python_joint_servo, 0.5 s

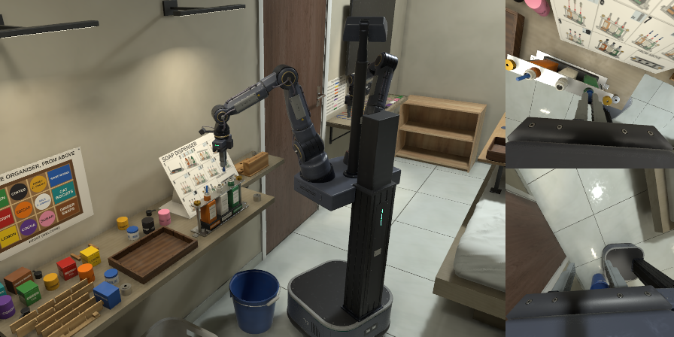R joints 34 15 8 95 -22 63 70, 401 -440 197, 0 0 -100, -100 -4 0, 55. L joints -15 9 -87 96 2 65 -34, 197 571 234, 0 -1 -100, 61 -79 0, 6. Torso joints 580. Base. Camera -1306 1409 982, 76 -50 -41, -56 -83 -2
right.servo_j([0.589, 0.265, 0.143, 1.649, -0.389, 1.102, 1.229])
right.gripper.move(0.055)
left.servo_j([-0.259, 0.149, -1.526, 1.670, 0.042, 1.139, -0.598])
left.gripper.move(0.006)
torso.move(0.580)
base.move(0.000, 0.000, 0.000)

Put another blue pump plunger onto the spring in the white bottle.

right.servo_j([0.589, 0.266, 0.143, 1.650, -0.390, 1.100, 1.229])
left.servo_j([0.301, 0.311, -1.314, 1.553, 0.322, 1.161, -0.883])
left.gripper.move(0.000)
